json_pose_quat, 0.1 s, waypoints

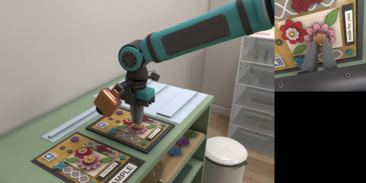R 594 -20 40, 0 0 -100, -98 19 0, 11. Camera 290 671 494, 36 -83 -42, -92 -39 -2
{"arm": {"position": [0.594, -0.020, 0.040], "rotation": [0.001, 0.636, -0.772, -0.002], "gripper": 0.011}}

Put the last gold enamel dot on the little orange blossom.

{"arm": {"position": [0.593, -0.020, 0.037], "rotation": [0.000, 0.637, -0.771, -0.003], "gripper": 0.008}}
